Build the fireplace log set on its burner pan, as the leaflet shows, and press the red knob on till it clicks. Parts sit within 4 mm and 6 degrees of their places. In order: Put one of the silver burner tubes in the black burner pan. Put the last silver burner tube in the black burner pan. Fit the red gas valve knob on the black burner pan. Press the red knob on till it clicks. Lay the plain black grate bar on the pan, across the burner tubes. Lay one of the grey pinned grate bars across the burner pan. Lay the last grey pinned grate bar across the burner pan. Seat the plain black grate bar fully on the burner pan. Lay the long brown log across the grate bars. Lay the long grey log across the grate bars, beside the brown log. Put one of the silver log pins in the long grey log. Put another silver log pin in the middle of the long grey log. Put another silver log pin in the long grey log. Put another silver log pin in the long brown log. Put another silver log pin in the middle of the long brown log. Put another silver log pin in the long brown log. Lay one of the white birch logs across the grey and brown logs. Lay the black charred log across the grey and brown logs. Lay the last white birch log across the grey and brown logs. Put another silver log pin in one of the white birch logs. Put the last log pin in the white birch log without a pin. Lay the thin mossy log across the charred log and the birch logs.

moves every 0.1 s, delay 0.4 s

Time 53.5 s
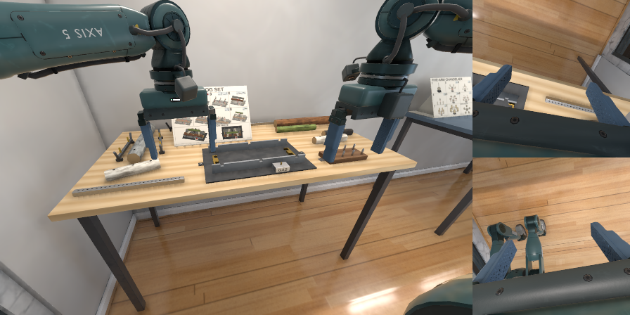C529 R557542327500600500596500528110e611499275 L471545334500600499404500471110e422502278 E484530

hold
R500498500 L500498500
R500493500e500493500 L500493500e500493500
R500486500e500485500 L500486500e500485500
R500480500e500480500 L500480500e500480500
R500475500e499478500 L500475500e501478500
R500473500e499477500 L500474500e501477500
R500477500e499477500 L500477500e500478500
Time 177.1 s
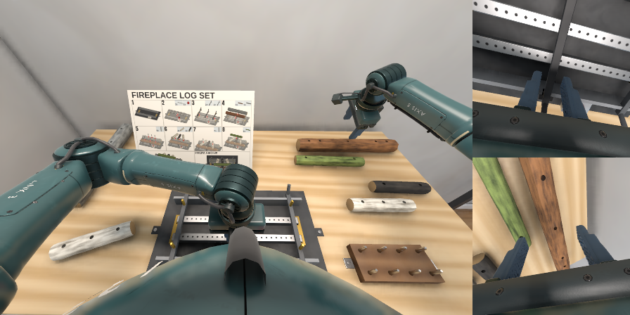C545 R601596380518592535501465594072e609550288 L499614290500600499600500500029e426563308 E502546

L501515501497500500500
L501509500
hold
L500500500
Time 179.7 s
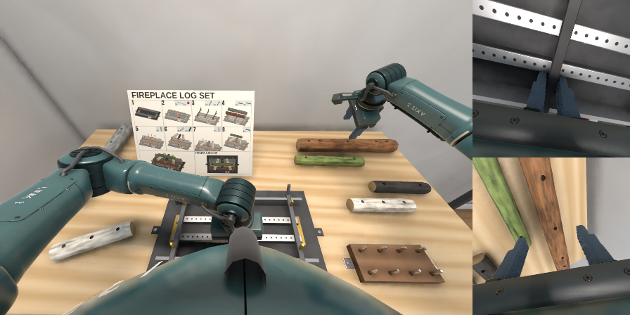C545 R601596380518592535501465594072e609550288 L499623291500600499600500500020e425568307 E502546

R511527508 L491468506500501501540
R514533510 L478465514501501502540
R514535511501500500500 L464470522502500503540
R513534511 L454478527502500504532
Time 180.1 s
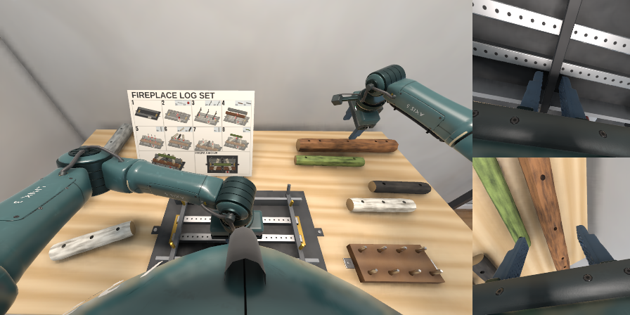C545 R601597381518592535501465594072e609550289 L499621291500600499600500500025e425567307 E502546

R510531510 L449486530502501505500
R506529510 L447490532502501505500
R503526510 L446493533502500505500
R501521509 L446495533503500505500e463483477
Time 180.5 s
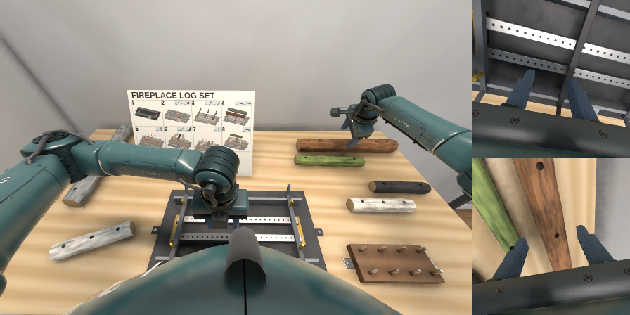C545 R607612385517592535501464593072e605555291 L488607298497600501600503500053e417559308 E502546

R500515506500500499460 L445495533503500506500
R500507503500500500460 L445495533503501506500
R500501501501500500460 L444495534502501505500
R500499500501501500460 L445495533502500505500
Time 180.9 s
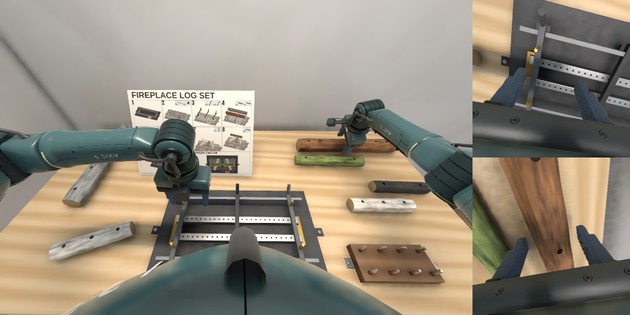C545 R610624389517592535501464593072e598559295 L465603311491599504600509499071e398551300 E502546

R500499500500500500460 L445495533503500505500
R500499500500500500490 L445495533503501506500
R500492500500500500490 L445494533503501506500
R499478499500500500490 L446494533503500505500
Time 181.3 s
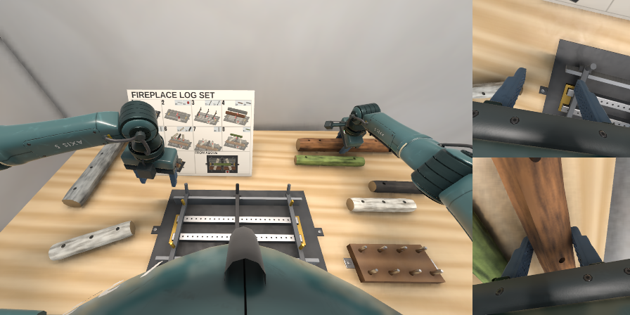C545 R610626390518592535501464593055e594560297 L441601326483598508599517498071e385546289 E502546

R499463493499496499500 L445494533503500505500e494493492
R497453482497491497500 L445495533503501505500e497494496
R496456469494486496500 L446494533503501505500e499496499
R494463457491480496500 L447495532503501505500e501498502
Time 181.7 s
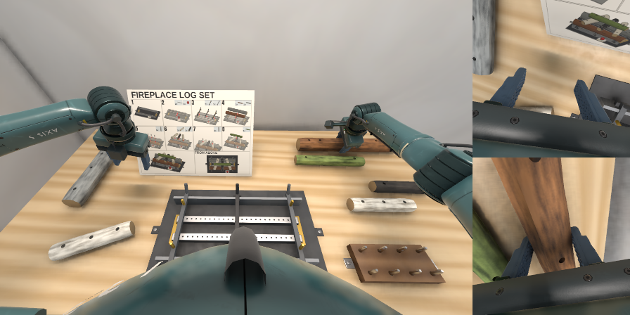C546 R609625389518592535501464593054e594560297 L418599340476596511597525498071e378543281 E502546

R492474447490475495500 L453496528503500505500
R490481441489472495500 L466496521503500504500
R486486439488470495500 L479497513
R481488440488467496500 L492499506
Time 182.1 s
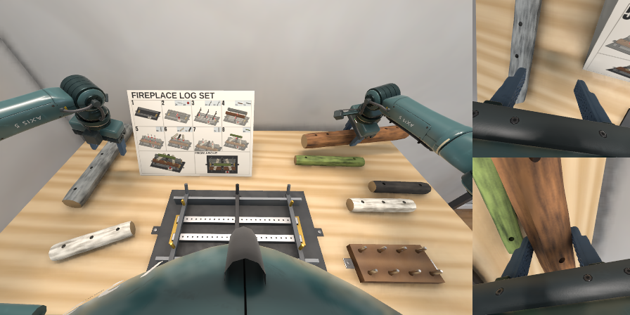C545 R608608380516593532485470594054e606554290 L394597354470594515595531499071e376541279 E502546

R474488442488465497500 L499500502
R469488446488465498500
R463487452489464499500e507491488
R458487456489463500500e503492496
